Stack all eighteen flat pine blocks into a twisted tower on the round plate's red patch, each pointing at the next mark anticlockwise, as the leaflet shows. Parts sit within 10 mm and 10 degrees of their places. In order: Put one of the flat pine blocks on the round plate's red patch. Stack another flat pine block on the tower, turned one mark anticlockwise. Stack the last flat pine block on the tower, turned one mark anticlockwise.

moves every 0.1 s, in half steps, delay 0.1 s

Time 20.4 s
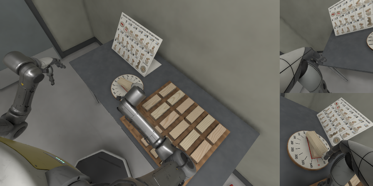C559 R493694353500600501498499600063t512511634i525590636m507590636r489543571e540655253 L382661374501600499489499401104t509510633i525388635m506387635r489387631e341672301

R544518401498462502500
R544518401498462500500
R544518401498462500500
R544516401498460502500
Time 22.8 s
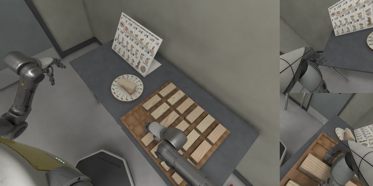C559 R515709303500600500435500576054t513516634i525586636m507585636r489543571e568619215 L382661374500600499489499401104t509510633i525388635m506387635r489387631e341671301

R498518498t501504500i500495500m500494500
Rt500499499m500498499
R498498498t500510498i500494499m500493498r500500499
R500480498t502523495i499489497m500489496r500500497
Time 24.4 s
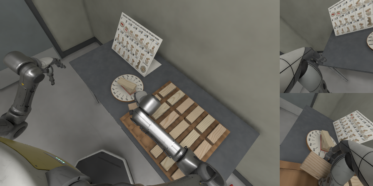C559 R494691347499600499476501597045t513519634i526580636m507581636r489545561e550646250 L382661374500600499489499401104t509510633i525388635m506387635r489387631e341671301

R452484593502528498500t501515498
R452488593502528498500t501515498
R452492593502526498500t501515497
R452496593502526498500t501516497
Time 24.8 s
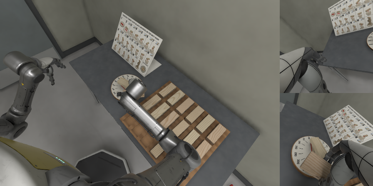C559 R485689368499600499495501600045t513519634i525580636m507580636r488547560e535652270 L382661374500600499490499401104t509510633i525388635m506387635r489387631e341671301

R454500591502528498500t501516497
R459504585502526500500t501516497i499492499e427496577
R466508572502522500500t501517497
R475508552502514498500t501517497
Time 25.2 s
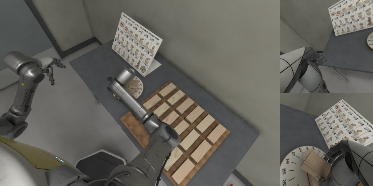C559 R476690386499600499514501599045t513519634i525580636m507581636r488547560e520651286 L382661375500600499490499401104t509510633i525388635m506387635r489387631e341671301

R484506533504508498500t501517497
R495502514t501516497
R500500502t501516498
Rt501516498
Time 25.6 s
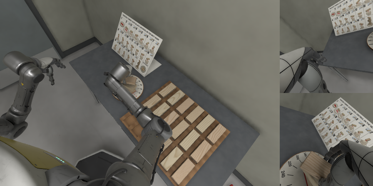C559 R474691390500600500517500598045t513519634i525580636m507581636r488547560e516651290 L382661374501600499489499401104t509510633i525388635m506387635r489387631e341671301

Rt501516497
Rt501515497i500493498
Rt501515497m500493498
R502498498t500514498i500493499
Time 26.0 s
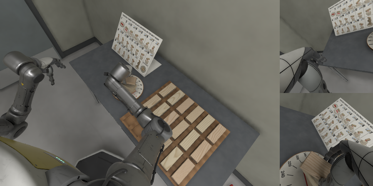C559 R474691390500600500517500599045t513519634i526580635m507581636r488547560e516651289 L382661374501600499489499401104t509510633i525388635m506387635r489387631e341671301

R504498498t501517497i499492499m499492498
Rt501519497i499491499m499491498
Rt501519496
Rt501519497
Rt501517497
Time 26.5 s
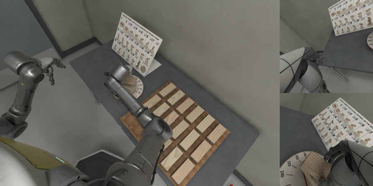C559 R475691390500600500517500599045t513519634i526580636m507581636r488547560e516651289 L382661374501600499489499401104t509510633i525388635m506387635r489387631e341671301

R500504496t501516497i499492498
R500518496t501516497
R500526496t501516498m500492498
R500524498t501517497
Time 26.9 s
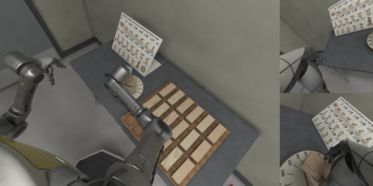C559 R474694390500600500517500599045t513519634i525580635m507580636r488547560e515652288 L382661374501600499489499401104t509510633i525388635m506387635r489387631e341671301

R502516498t500509499i500496500m500496499
R502510498t500500499i500500501m499500500
R502506498t500499500i500501500
Rm500501500
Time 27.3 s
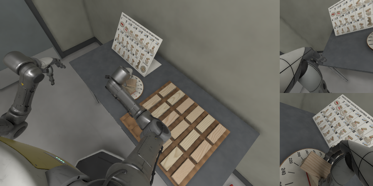C559 R474697390500600500517500599048t513517634i526581636m506581636r488547560e514653288 L382661374501600499489499401104t509510633i525388635m506387635r489387631e341671301

Rt500500501i500501499
Rt500499500i500502500m500502500
Rt499496500i500505500m500505500
Rt499494499i500507500m500508499r500498505
Rt499496499i500506500r501497507
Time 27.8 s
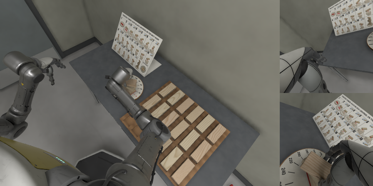C559 R474697390500600500517500599057t512513634i526586635m507587636r488546561e514653288 L382661374501600499489499401104t509510633i525388635m506387635r489387631e341671301

Rt500498500r501497507
R500492496r500499506
R500474496
R505454492r500500503
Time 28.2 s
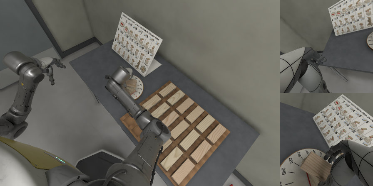C559 R474696390500600500517500599063t512511634i526590635m507590635r489544570e515653288 L382661374501600499489499401104t509510633i525388635m506387635r489387631e341671301

R526438468500492500500e547482489
R546438441498482500500
R557460416498476500500
R556488402498476502500
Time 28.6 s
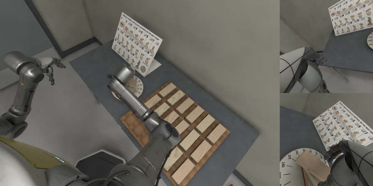C559 R482685380500600500507500600063t512511634i526590635m507591635r489544571e528650281 L382661374501600499489499401104t509510633i525388635m506387635r489387631e341671301

R552510397498476502500
R550520397498474500500
R548526397498474500500
R548530397498474502500e570478397
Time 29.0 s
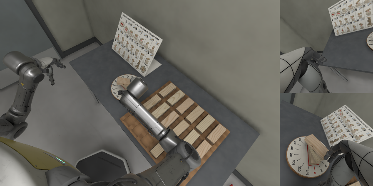C559 R492688359500600500489500599063t512511634i526590635m507591635r489544571e543650260 L382661374501600499489499401104t509510633i525388635m506387635r489387631e341671301

R548532397498474502500
R550530395498474500500
R550528395498474500500
R550526397498474502500
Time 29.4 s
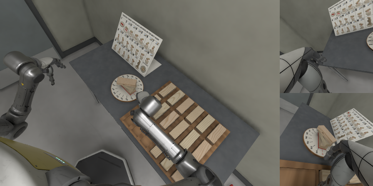C559 R502694337500600500471500596063t512511634i526590635m507591635r489544571e555643238 L382661374501600499489499401104t509510633i525388635m506387635r489387631e341671301

R552524397498476502500
R552522397500476500500
R552520397500474500500
R554518396498474502500
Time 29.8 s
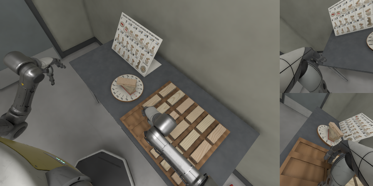C559 R513699316501600501454500589063t512511634i526590635m507591635r489544571e564629218 L382661374501600499489499401104t509510633i525388635m506387635r489387631e341671301

R556514396498474502500
R554512400498476500500
R550508409498478500500
R543504421498482500500
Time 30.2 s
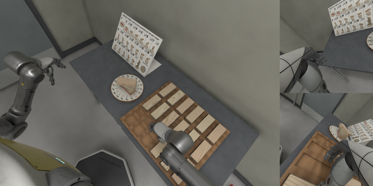C559 R524701296500600501439500579063t512511634i526590635m507591635r489544571e570607207 L382661374500600499489499401104t509510633i525388635m506387635r489387631e341671301

R532502442498488500500
R520502463498492500500
R509500481
hold
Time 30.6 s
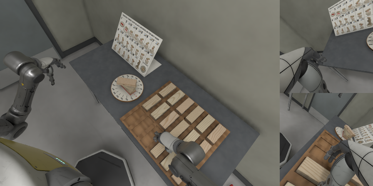C559 R529702287500600500434500575063t512511634i526590635m507591635r489544571e572597206 L382661374500600499489499401104t509510633i525388635m506387635r489387631e341671301

R498498498500500500500
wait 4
R496498500
hold
R496498500
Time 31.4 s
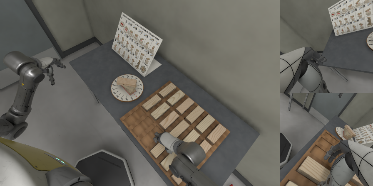C559 R528702287500600500434500575063t512511634i526590635m507591635r489544571e572598206 L382661374500600499489499401104t509510633i525388635m506387635r489387631e341671301

hold
hold
R498500498
R498514500
R498528500t500502500i500498500m500498500
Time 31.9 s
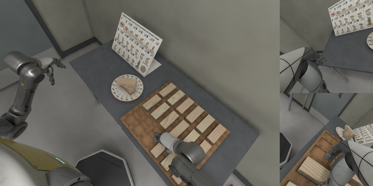C559 R528703287500600500434500575063t512511634i526590635m507591635r489544571e572599206 L382661374500600499489499401104t509510633i525388635m506387635r489387631e341671301

R498536500t501505500i500495500m500495500
R498534498500502500500t501508500i500491500m500492500
R498526498t502510500i500495500m500490500
R498516498t501504500i500495500m500495500
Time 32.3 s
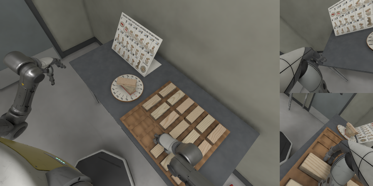C559 R528710288499600500435500576048t513518634i526583635m507583635r489544571e571605207 L382661374500600499489499401104t509510633i525388635m506387635r489387631e341671301

R498508498t500499500i500499500m500501500
R498500498t500510498i499494499m500496498r500500499
R500478498t502523495i499489498m500490497r500500497
R496458506t503531492i499485497m500485496
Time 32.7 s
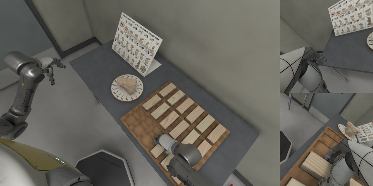C559 R528710287500600500435500576045t514520634i525581635m507582634r489544570e571604206 L382661374500600499489499401104t509510633i525388635m506387635r489387631e341671301

R481452541500504500500t502529492r500500497
R467454576500510500500t502530492i498483497m499485496r500500497
R458458597500514500500t502528493i498484497r500500497
R456458599500514500500t502526494i498486498m499486497r500500497
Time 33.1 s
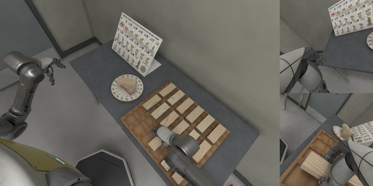C559 R523701301499600499439500579044t514520634i526581635m507581635r489544566e571609211 L382661374500600499489499401104t509510633i525388635m506387635r489387631e341671301

R452460597502514500500t502524495i499487498m500488498r500501497
R452460597502516500500t501521496i499489498m500490498r500501497
R450462595502516500500t501518496i499490498m500491497r500501497
R448462597502516498500t501515498i499492499m499493498r500501498
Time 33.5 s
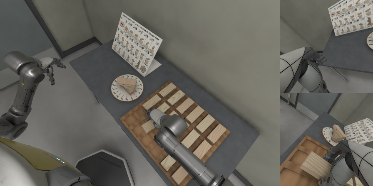C559 R514693321499600500448500586045t514520634i526580635m507581635r489545562e568623225 L382661374500600499489499401104t509510633i525388635m506387635r489387631e341671301

R446466596502514498500t501514498i499493499r500501498
R446466596500514500500t501515498r500502499
R444468594502516500500t501516497
R442470594502516500500t501516497e458536603
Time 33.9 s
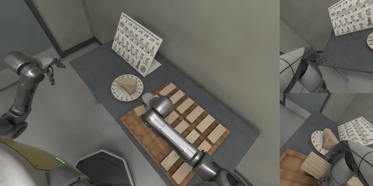C559 R503687342499600499458500591045t513519634i525581636m507581635r489547560e561633245 L382661374500600499489499401104t509510633i525388635m506387635r489387631e341671301

R440474592502514500500t501516497
R438476592502514498500t501517497i499492498
R438480592502516498500t501518497m500492498
R436484592502516500500t501518497
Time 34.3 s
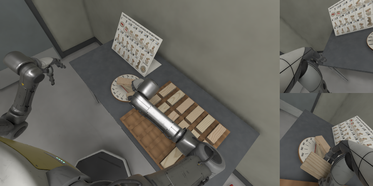C559 R490682362500600499468501595045t513520634i525581635m507581635r489547560e550639267 L382661374500600499490499401104t509510633i525388635m506387635r489387631e341672301

R438492592502516500500t501519497i500491499
R440500592502514500500t501520496m500491498
R447506583502512500500t501520496i499490499
R458510573502512498500t501519496
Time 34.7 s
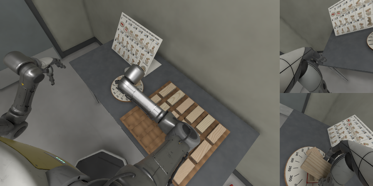C559 R478682381499600499478501598045t514520634i526581636m507581635r489547560e535641285 L382661374500600499490499401104t509510633i525388635m506387635r489387631e341672301

R475512554t501518496i499491498
R486510535504504500500t500516497m499492498
R495506516t500516497i499492498
R500502502502502500500t500516497
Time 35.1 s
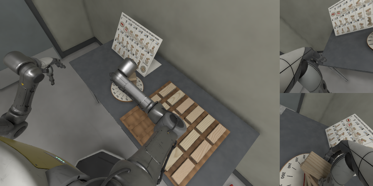C559 R474684390500600500482500598045t513520634i526581635m507581635r489547560e527642292 L382661374501600499489499401104t509510633i525388635m506387635r489387631e341672301

Rt501517497
Rt501518497i499491499m500491498
R502498498t501519496m500491497
Rt501519496
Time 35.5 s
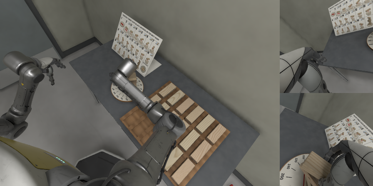C559 R474684390500600500483500599045t514520634i525581635m507581635r489547560e527642292 L382661374501600499489499401104t509510633i525388635m506387635r489387631e341672301

R504498498t500518496
R506498498t500518497
Rt500518497
Rt500518497
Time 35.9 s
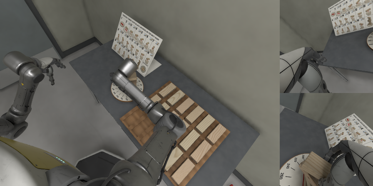C559 R475685390500600500483500599045t513519634i525580636m507581635r489547560e527642291 L382661374501600499489499401104t509510633i525388635m506387635r489387631e341672301

Rt500518496m500492498
Rt500518496
R500502496t500518496
R498516496t500518497
R498524496t500519497m499491498
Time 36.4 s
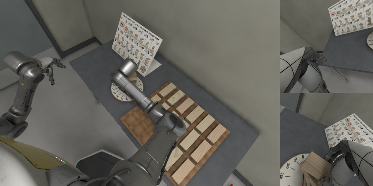C559 R475685390500600500483500599045t514520634i525581636m507581635r489547560e527642291 L382661374501600499489499401104t509510633i525388635m506387635r489387631e341672301

R498524498t500519496
R500518498t500511498i500495499m500495499
R500512498t500501500i500499500m501499500
R502506498t500499500i500501500m501500500
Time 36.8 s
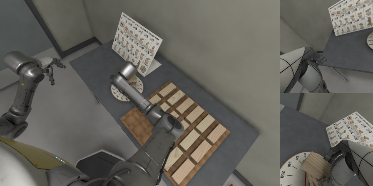C559 R474690390500600500483500599046t513519634i526581636m507581635r489547560e526644290 L382661374501600499489499401104t509510633i525388635m506387635r489387631e341672301

Rm500501500
Rt500500499i500501500
Ri500501500m500501500
Rt499496500i500504500m500505500
Rt499493501i500508500m500507500r500498505
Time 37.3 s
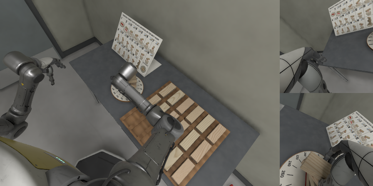C559 R474691390500600500483500599050t513517633i526583636m507583635r489547560e526644290 L382661374501600499489499401104t509510633i525388635m506387635r489387631e341672301

Rr500497507
Rt500498500r500497507
R500488496r500499505
R500468496r500500504e511482509
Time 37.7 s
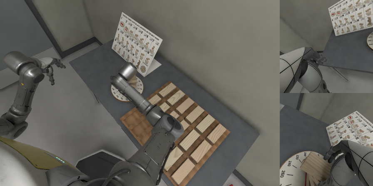C559 R474691390500600500483500599062t512511634i526590636m507589635r489544568e526644290 L382661374501600499489499401104t509510633i525388635m506387635r489387631e341672301

R513450485500498500500
R542442459500494500500
R564444436500490500500
R575450423500488500500
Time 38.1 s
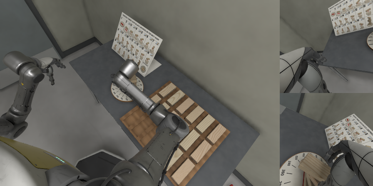C559 R480681385500600500480500598062t512512634i526590636m507590635r489544571e536640285 L382661375501600499489499401104t509510633i525388635m506387635r489387631e341672301

R577462417498486502500
R577472415498486502500
R577480411498486500500
R577488409498488500500
